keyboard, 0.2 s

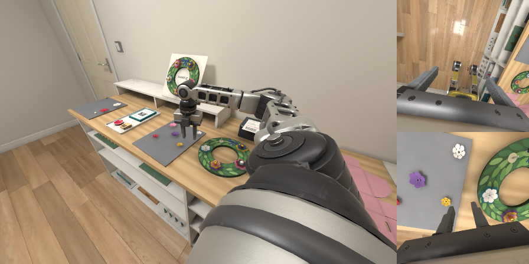R -41 369 494, 0 100 -1, 98 0 -22, 38. L -349 52 20, 0 100 0, 56 0 83, 110. Base. Head -56 35. Camera 447, 0 57 82, 100 0 0

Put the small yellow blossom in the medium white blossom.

R> a22 f2 w6 q7
